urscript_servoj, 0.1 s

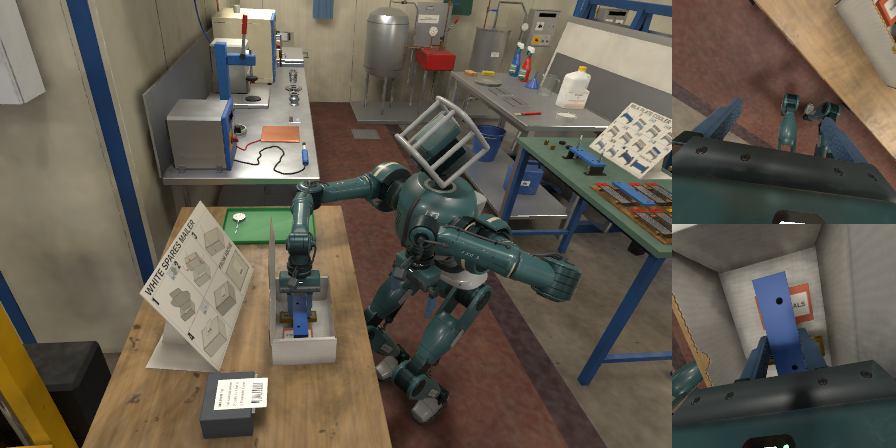R joints 95 10 -89 67 -86 79 -4, 565 18 866, 12 21 -97, 87 -50 0, 39. L joints 133 56 -107 114 119 -98 56, 369 241 994, 0 0 -100, 0 -100 0, 110. Torso joints 249. Base. Camera 1006 744 1721, -51 -67 -55, -81 58 5
servoj([1.6515, 0.1817, -1.5569, 1.1660, -1.4925, 1.3815, -0.0637]) # right
rq_move(164) # right
servoj([2.3296, 0.9857, -1.8747, 1.9935, 2.0790, -1.7167, 0.9812]) # left
rq_move(0) # left
set_torso([0.249])
set_base([0.000, 0.000, 0.0000])

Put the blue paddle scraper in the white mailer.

servoj([1.6116, 0.1887, -1.5766, 1.1776, -1.5193, 1.3403, -0.0619]) # right
rq_move(172) # right
servoj([2.3295, 0.9866, -1.8746, 1.9940, 2.0791, -1.7167, 0.9814]) # left
